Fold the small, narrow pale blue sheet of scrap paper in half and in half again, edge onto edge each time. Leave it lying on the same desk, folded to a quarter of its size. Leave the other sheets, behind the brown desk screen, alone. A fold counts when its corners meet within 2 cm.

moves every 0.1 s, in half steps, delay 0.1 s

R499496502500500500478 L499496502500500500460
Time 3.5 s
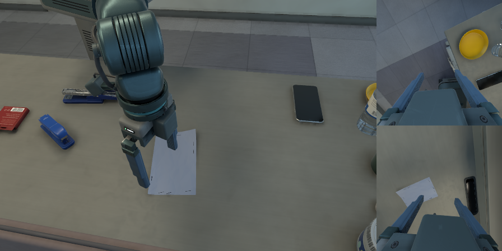C548 R480606321500600500449500414080e473543345 L643606440500600500450500414080e622543453

R499496504498504499500 L491496495498504499460
R500496508498508499500 L478496483498512499460
R498496514496512499500 L466496474498520499500
R498496516496516501500 L460496466496524499500
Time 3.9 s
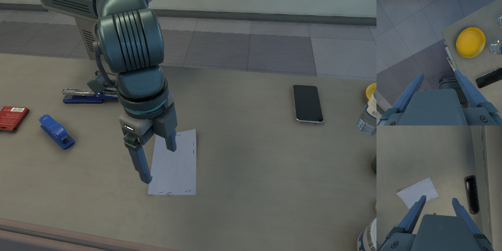C548 R480606322500600499446499416061e473543347 L640606437500600500445500417075e620543452

R499496518496520501500 L451496459494528500460
R500496521494522498500 L446496456494532500460
R498496522492524498500 L441496452494536498461
R497496524492526498500 L436496447495538496500
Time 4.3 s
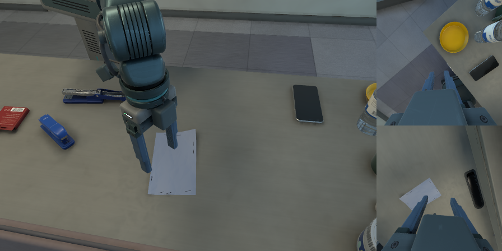C548 R480606326500600495434496425058e473543352 L629606428500600496428497431017e611543446

R499496527492526498500 L431496441495540496500
R499496527492528498500 L428496440494542498500
R499496527492530498500 L424496437492544498500
R498494529492530498500 L423496435493546496500
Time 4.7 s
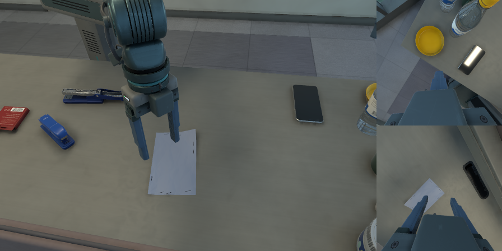C548 R480606331500599489420493441058e473543361 L614606415500600492410497457000e597543438

R498494529493530496500 L418494431491548493500
R498494529493530496500 L416494429491550493500
R498494529491530495500 L412494427491552493500
R498494529491530493500 L412494427491550493500
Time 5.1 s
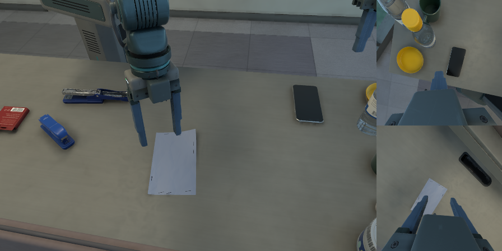C548 R480605337499599484408493461058e472543370 L597606399501599486400500493000e582543428

R498494529493528494500 L411494425492550492500
R499494527493526494500 L411494425493552490500
R500494523493526496500 L411494425493552490500
R498494522493524496500 L413492426491550489500
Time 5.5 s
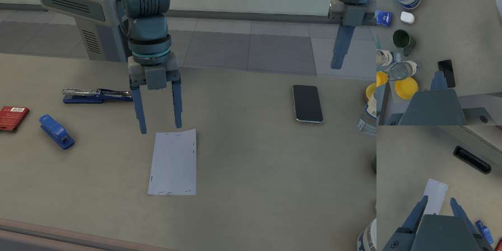C548 R480605341500598479402495479058e471543379 L580605385501598481404506526000e565543417

R498494522493522494500 L413492426491550489500
R498494520493518494500 L412492427493550490500
R500494516495516496500 L416492430493548488500
R500496515497514497500 L418492431491548487500
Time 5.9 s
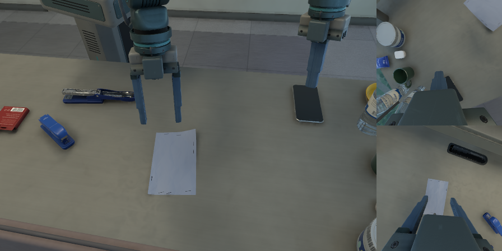C548 R480604346499596474400498497058e471543386 L558604366501597475424517563000e549543406

R499496510499508498500 L423492435493546488500
L425492435493544488500
L428492438493540488500
L431492443493538488500
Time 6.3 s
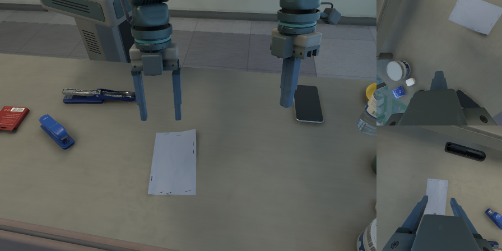C548 R480604347499596473400500503058e471543388 L543603353501596470449526582000e535543396

L436492449493536488500
L441492450493534488500
L448492456495530488500
L451494461496526491500
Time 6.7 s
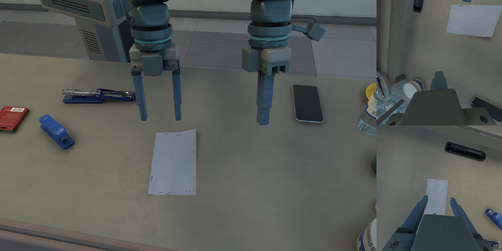C548 R480604347499596473400500503058e471543388 L528602340501594465479534592000e523543387

L459494468496522493500
L464494471496520493500
L478494483497514495500
L490496493
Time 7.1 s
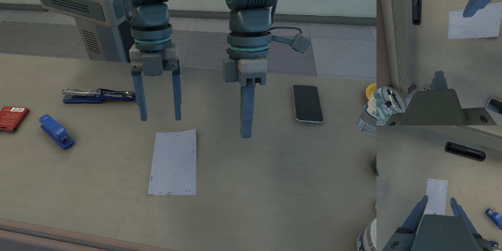C548 R480604347499596473400500503058e471543388 L519602332501593463496537593000e515543381

hold
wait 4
R499496504
hold
hold
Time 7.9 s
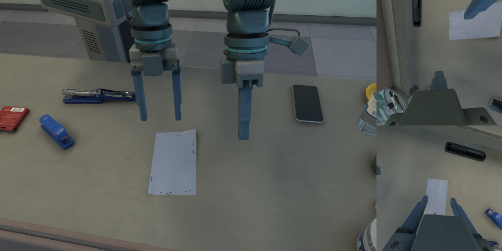C548 R480604348499596473400500503058e471543388 L519602332501593463497537593000e514543380

hold
R499500502 L499500504
R499508502e499512502 L499508504e498512501
R499520502e499524502 L499522502e498524499
R499534502e499536502 L499534502e499536498
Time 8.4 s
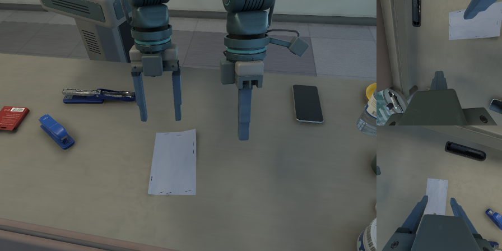C548 R479605348499596473400500503058e471544388 L519603332501593463497537593000e514544380

R499546502e498542499 L499546502e499542496
R499554504e499544496 L499554502e500544492
R499554504498500499500e499544496 L499554502e500544492
R499550502e500544500 L501550504e501544498
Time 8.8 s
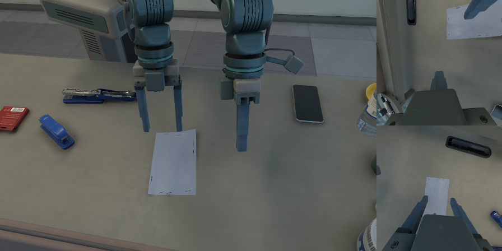C548 R479614348499596474400500503058e471553388 L518612332501593464497536593000e514553379

R501552502e500544500 L501550504e500544500
R501554502e501544498 L499552502e499544498
R499552502e500544500 L499550502e499544498
R499552502e500544500 L499550502e498544499
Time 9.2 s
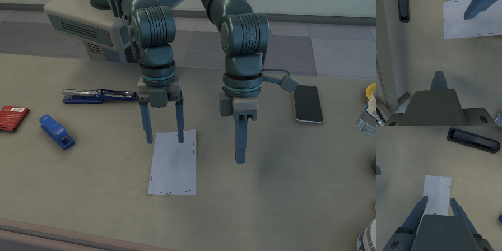C548 R480624348499597474400500503058e471563388 L519622332501593464497536593000e514563379

R499550504e500544500 L499548502e500544500
R499550502e500544500 L499550502e499544498
R499552502e501544498 L499552502e499544498
R499548502e500544500 L499548502e500544500
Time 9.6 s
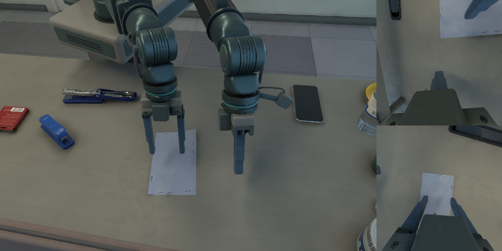C548 R480634348499596474400500503058e471573388 L519632332501593464497536593000e514573379

R499540502e498544506 L499538502e498544508
R499526502e501530504 L499524502e498530508
hold
hold
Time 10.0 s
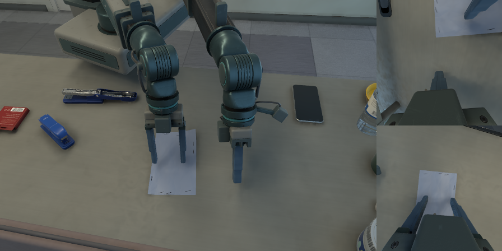C548 R479643348499596472400500503058e471582388 L518641332501593463497537593000e514582380

hold
hold
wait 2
R499498502 L501498502
R499500502
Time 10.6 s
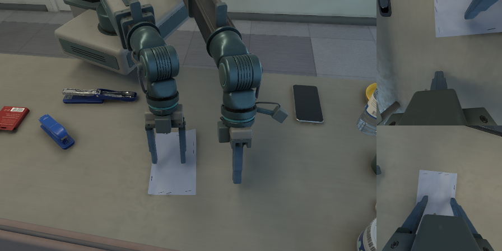C548 R479642348499596472400500503058e471582388 L518640332501593463497537593000e514582380

L499500502
R499502502 L499502502
R499502502 L499502502
R499504502 L499504502
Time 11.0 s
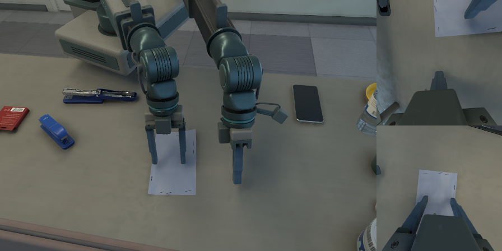C548 R479643348499596473400500503058e471583388 L519641332501593463497537593000e514583380

R499504502 L499504502
R499506502 L499504502
R499506502 L499506502
R499506502 L499506502
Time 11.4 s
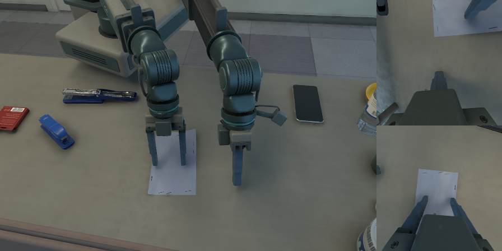C548 R479645348499596472400500503058e471584388 L519643332501593463497537593000e514584380

R499506502 L499506502
R499506502 L499506502
R499508502 L499506502
R499508502 L499508502
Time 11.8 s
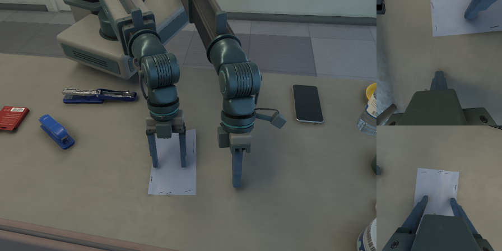C548 R479647348499596472400500503058e471586388 L519645332501593463497537593000e514586380

R499496502e500498500 L500496500e500498500
hold
R501496496500500500500
hold
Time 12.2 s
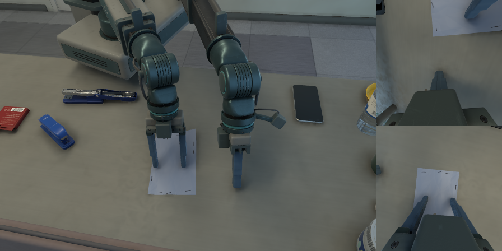C548 R479647348499596472400500503058e470586389 L519645332501593463497537593000e514586380

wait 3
R499498502 L499498502
R499500502 L499500502
R499502502 L499502502
R499496502 L499496502
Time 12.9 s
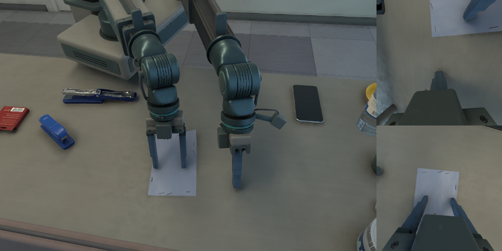C548 R480647347500596471400500503058e471587388 L519645332501593463497537593000e514587380

L500496500
hold
hold
hold
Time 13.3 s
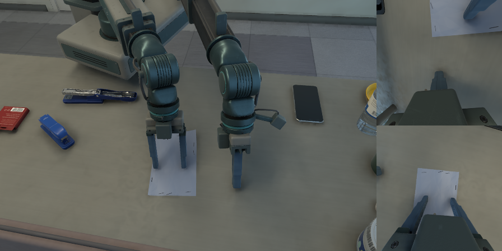C548 R479647347499596472400500503058e471587388 L518645332501593463497537593000e514587380

R499498498502494501500
R497500495504486501500
R496500491502480501500
R496500486500472500500
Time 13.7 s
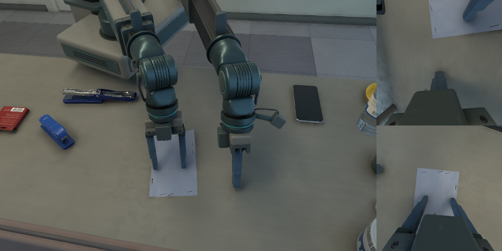C548 R479647347501596473400500498058e470587387 L518645332501593463497537593000e514587380

R493500479500464500500
R493500475500458500500
R493500475500456500500
R493500475500456500500 L500500500
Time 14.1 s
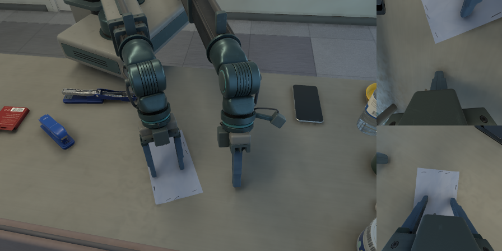C548 R478647343508596475405500469058e466587383 L519645332501593463497537593000e514587380

R493500473500456500500
R493500473498454499500 L502500501
R493500475498454499500
R493500475500454500500
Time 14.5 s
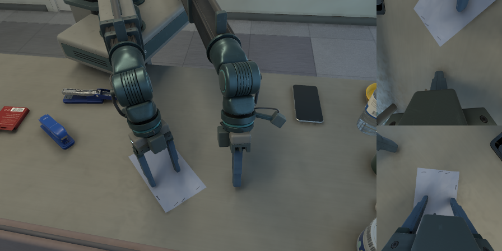C548 R477647339516596479420500440058e462587377 L519645332501593463497537593000e514587380

R493500475500454500500
R492500477500454500500
R492500477500454500500
R494500477500456500500
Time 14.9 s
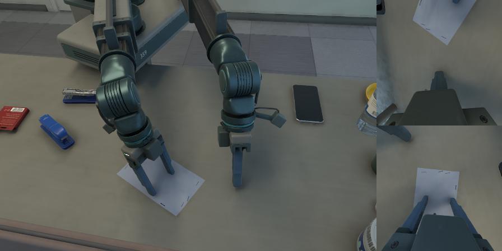C548 R475647335522596485444500417058e458587370 L519645332501593463497537593000e514587380

R493500479500456500500
R491500479500454500500
R491500479500454500500
R491500481500456500500 L500498500
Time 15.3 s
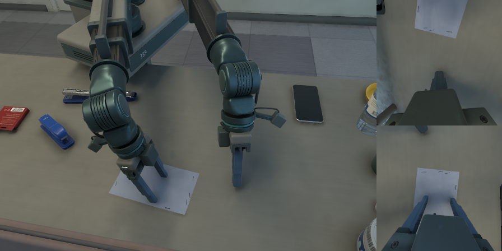C548 R474647332526596493473500404058e455587362 L519645332501593463497537593000e514587380

R490500483500460500500
R492500485500466500500 L498498499
R495500488500476500500 L492498498
R496498493500484500500 L482498497501500498500
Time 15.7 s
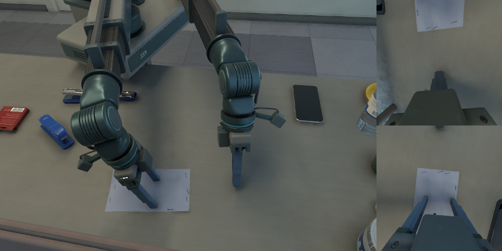C548 R472647329527596500500500400058e453587355 L518645332501593463497537593000e514587380

R497494495500490492500 L466500497
R497490497502496486500 L454500495502500499500
R487490501501500490500 L445498495502500499500
R474492505 L443496494502500499500
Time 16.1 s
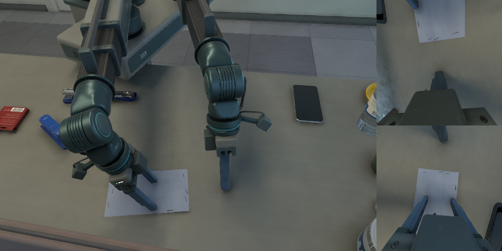C548 R471646328533594502505501400058e450587352 L510645331502593464498536593000e507587379

R456494508500502500500 L445498495502500499500
R445496510500502500500 L449498496503498497500
R450496509500502500500 L459500497505498497500
R463496506500502500500 L475500499504500499500
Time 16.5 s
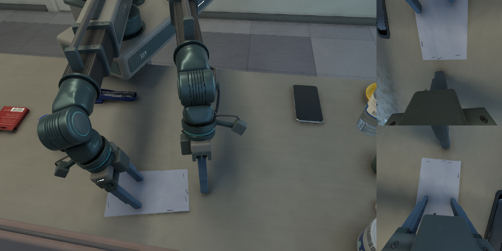C548 R461646330534594502504500400058e442587354 L499646330504594466497534594000e496587377

R481500503499502504500 L490502499506500500500
R493502502499500510500 L498502501508500500500
R499504502499500512500 L499502502508500500500
R499502502499500510500 L499502502508500500500
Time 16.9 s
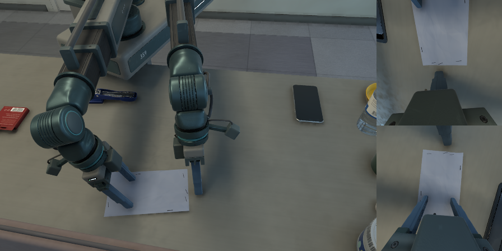C548 R458647330529596501503500400058e439587354 L497647329504596471497529596000e493587373

R499500502
hold
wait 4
L494500500
L487500501
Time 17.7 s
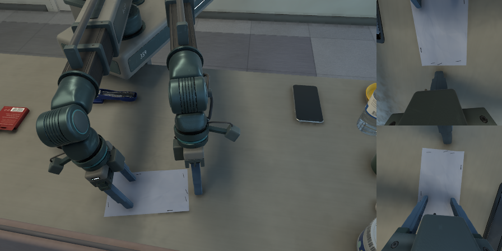C548 R458647330527596501503500400058e441587354 L497647329504596474497526596000e493587371

L477500502500502500500
L468500503
L466500503
L472500503501502504500
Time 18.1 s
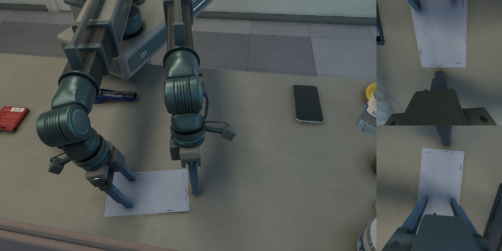C548 R458647330526596501503500400058e441587354 L495647330506596474498526596000e491587371

L479498500499502510500
L484498500496502515500
L487496501497502518500
R499500502 L500496500498502520500
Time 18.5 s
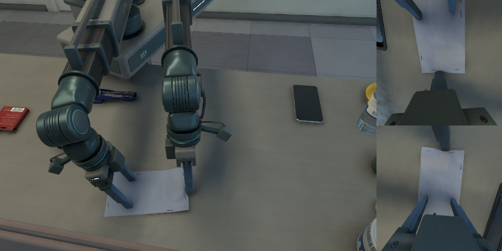C548 R458647330527596501503500400058e441587354 L491647330500596473498527596000e490587372

L500496500500504523500
L500494500504504524500
L498494499507504525500
L498490499511504528500
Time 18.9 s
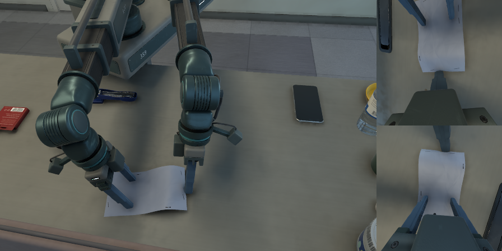C548 R458647330527596501503500400058e441587354 L491646330484595473496526596000e499587371

L496486501512506530500
L496484499514506531500
L496482499515506527500
L496480501514506525500
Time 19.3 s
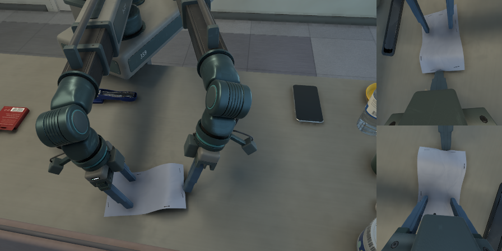C548 R458647330527596501503500400058e441587354 L490644330466592481495518598000e510587365

L491482502513504520500
L488486499513504514500
L482496499513504504500
L477504500513502497500
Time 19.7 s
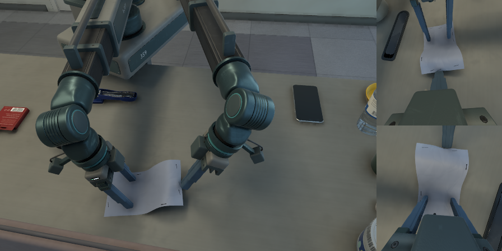C548 R458647330527596501503500400058e441587354 L488641330449586493497506600000e516587359

L484504500507502496500
hold
hold
L490500499501500498500
